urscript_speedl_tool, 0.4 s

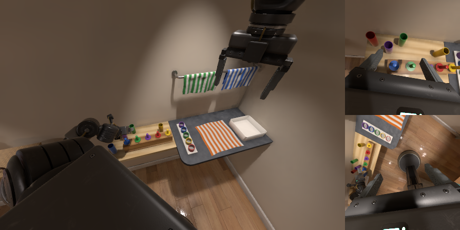R 183 161 281, 0 100 0, 82 0 -57, 110. L -313 584 471, -6 74 67, 99 -3 12, 97. Base. Head 35 44. Camera 779, 0 69 72, 100 0 0

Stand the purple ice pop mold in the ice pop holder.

speedl(in_tool([0.000, 0.000, 0.000, 0.00, 0.00, 0.00]), a=5) # right
rq_move(0) # right
speedl(in_tool([0.033, -0.067, 0.092, 0.00, -0.51, 0.09]), a=5) # left
rq_move(70) # left
set_base([0.000, 0.000, 0.000])
set_head([0.00, 0.00])
